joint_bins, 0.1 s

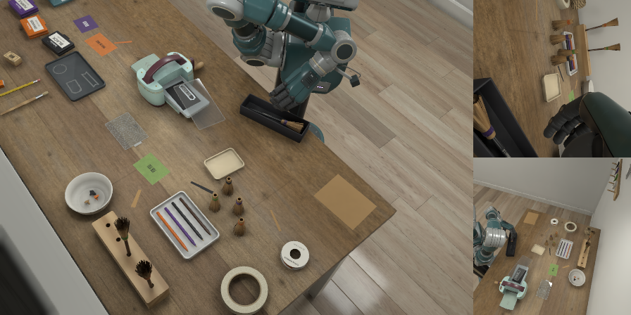R joints 153 18 -103 128 -56 109 -80, 282 -78 109, -23 -52 -82, 93 -36 -3, 25, tips 15 27 125, 21 67 126, 4 67 125, -12 67 121, -27 69 109. Torso joints 378. Camera 1154 -187 1086, -56 0 -83, -10 99 6

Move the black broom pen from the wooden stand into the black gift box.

131 127 130 118 129 135 120 104 128 128 128 128 128 128 128 128 128 128 128 128 128 128 128 127
